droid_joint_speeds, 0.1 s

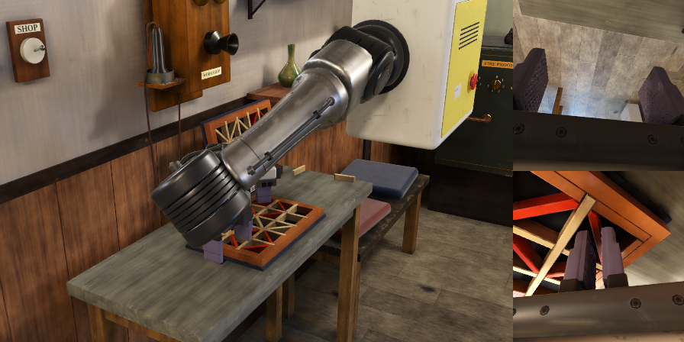R joints 46 33 -79 99 52 -82 20, 441 -133 42, 0 0 -100, 71 -70 0, 11. L joints 20 72 -58 140 51 -82 66, 260 300 139, -1 -1 -100, 1 -100 1, 94. Torso joints 347. Camera -315 1119 668, 49 -80 -35, -85 -53 -1

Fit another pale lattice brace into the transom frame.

[-0.06, 0.14, 0.18, 0.15, 0.04, -0.03, 0.41, 0.89, -0.01, 0.01, 0.00, 0.01, -0.01, 0.01, 0.01, 0.00, 0.000]
